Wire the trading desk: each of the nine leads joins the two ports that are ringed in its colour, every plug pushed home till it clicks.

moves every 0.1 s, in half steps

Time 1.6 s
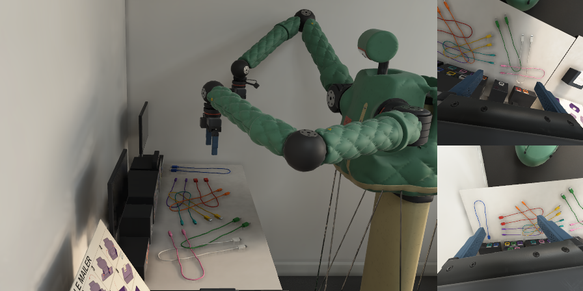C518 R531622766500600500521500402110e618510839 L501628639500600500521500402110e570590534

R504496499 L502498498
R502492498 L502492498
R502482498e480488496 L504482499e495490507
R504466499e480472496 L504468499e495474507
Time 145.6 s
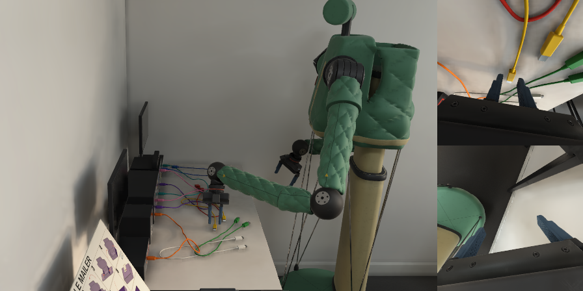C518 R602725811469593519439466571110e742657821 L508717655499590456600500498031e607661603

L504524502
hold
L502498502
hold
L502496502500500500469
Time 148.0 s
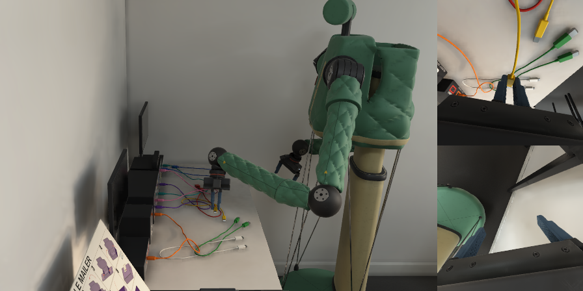C518 R602725811469593519439466571110e742657821 L508699655499590456600500497014e604656599

Le468450464
Le464448463
Le464446463
Le466448469
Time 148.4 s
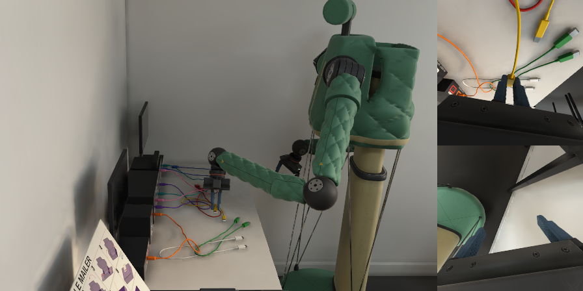C518 R602725811469593519439466571110e742657821 L508699655499590455600500497014e597645591

Le467448472
L502496502e467450476
Le467450478
Le466450480
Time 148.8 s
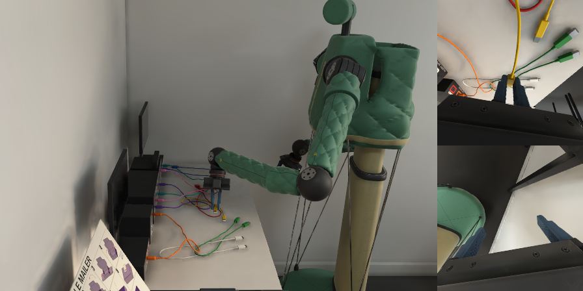C518 R602725811469593519439466571110e742656821 L508699655499590456600500497014e589634585

Le468452482
Le473460487
hold
hold
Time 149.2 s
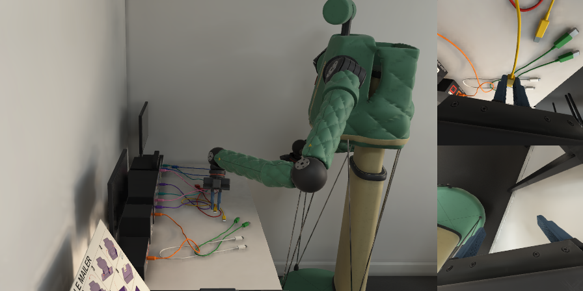C518 R602725811469593519439466571110e742656821 L508699655499590456600500497014e584626583

hold
L493474521500508500500
L485450542500516500500
L474430563500522500500e455500523
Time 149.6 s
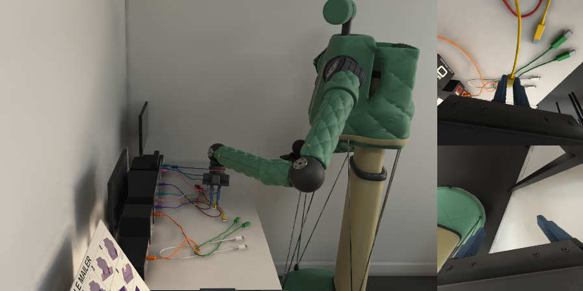C518 R602725811469593519439465571110e742656821 L506694660496590456600500491014e582627584

L466418578500526500500
L461412584500528500500
L463414586500530500500
L463416586500530500500
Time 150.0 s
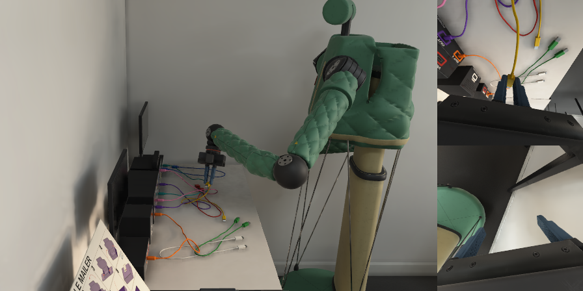C518 R602725811469593519439466571110e742657821 L498677677487590458596500471014e569628592

L460418592500532500500e425496553
L457426597500534500500e422494559
L455434603500536500500e421494567
L454448609500538500500e424496573
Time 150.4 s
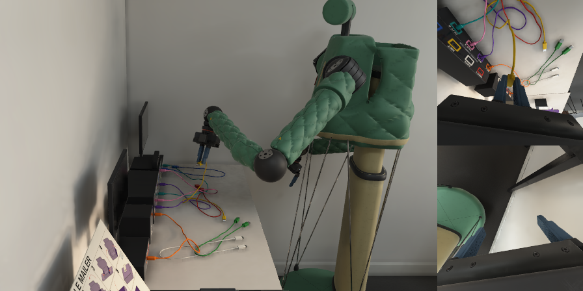C518 R602725811469593519439466571110e742657821 L489661697478590462585499448014e552627605

L452458613500538502500e428494576
L450472613500540502500e432494576
L449482615502540500500e438494577
L449498617502540500500e444496580
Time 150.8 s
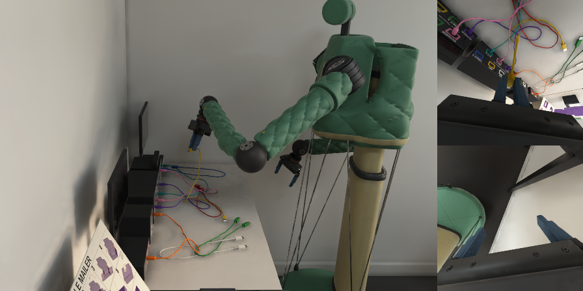C518 R602725811469593519439466571110e742657821 L477655722468590471566499425014e537626622

L449512615502540500500e452498577
L451530615500542500500e458504577
L452542613502540502500e464506576
L454554605502536502500e473510571
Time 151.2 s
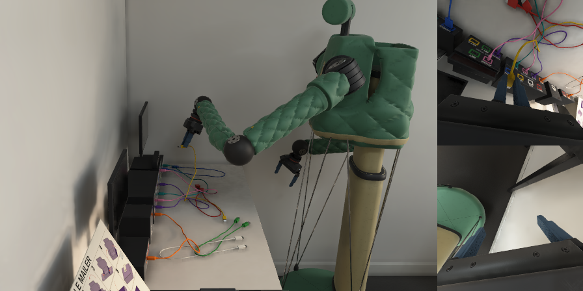C518 R602725811469593519439466571110e742656821 L466662746461590481541499409014e528626639

L457560599502536500500e477512570
L457570597502536500500e481516572
L458574591502534500500e485516571
L460582574502526500500e492520563
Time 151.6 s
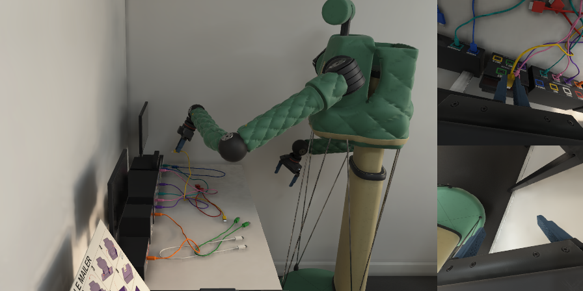C518 R602725811469593518439466571110e742656821 L456676768457590492516499401014e523629654

L463588554502520502500e499524554
L472580527e505524537
L483562508502504500500
L493536495
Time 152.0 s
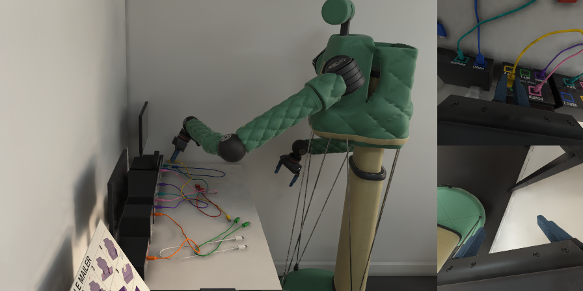C518 R602725811469593518439466571110e742656821 L449693775457590497507500400014e524633662

hold
hold
hold
L502498500
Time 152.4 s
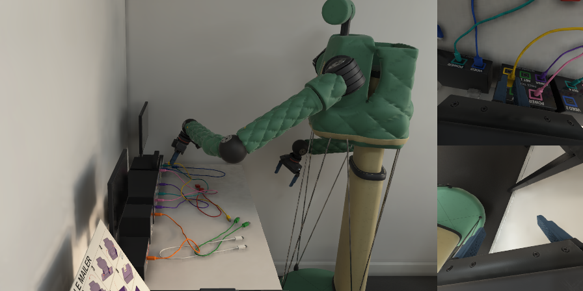C518 R602725811469593518439466571110e742656821 L449695775457590497507500400014e524634662

hold
hold
L502498498
hold
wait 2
